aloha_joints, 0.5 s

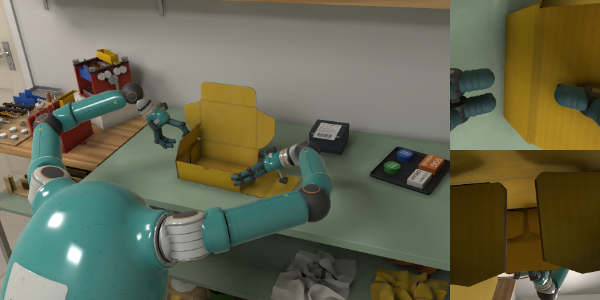R joints 103 69 -71 75 -23 66 7, 597 -110 48, -9 91 -41, -100 -8 3, 126, tips 0 -92 134, 12 89 136, -12 94 134. L joints 107 77 -54 103 -75 69 -29, 581 139 98, 28 -52 -81, 6 -83 55, 46, tips 0 32 130, 12 -31 130, -12 -31 131. Torso joints 328. Base. Camera -652 -838 942, 73 47 -49, 51 -86 -7
[1.865, 1.347, -0.942, 1.792, -1.317, 1.196, -0.513, 0.37, 0.000, 0.032, 0.130, 0.012, -0.031, 0.130, -0.012, -0.031, 0.131, 1.790, 1.204, -1.238, 1.313, -0.400, 1.145, 0.130, 1.00, 0.000, -0.092, 0.134, 0.012, 0.089, 0.136, -0.012, 0.094, 0.134, 0.328, 0.000, 0.000, 0.000]

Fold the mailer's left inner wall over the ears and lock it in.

[1.988, 1.176, -1.058, 1.765, -1.493, 1.348, -0.376, 0.37, 0.000, 0.033, 0.130, 0.012, -0.031, 0.131, -0.012, -0.031, 0.130, 1.790, 1.203, -1.239, 1.310, -0.400, 1.146, 0.130, 1.00, 0.000, -0.091, 0.135, 0.012, 0.089, 0.137, -0.012, 0.092, 0.134, 0.328, 0.000, 0.000, 0.000]
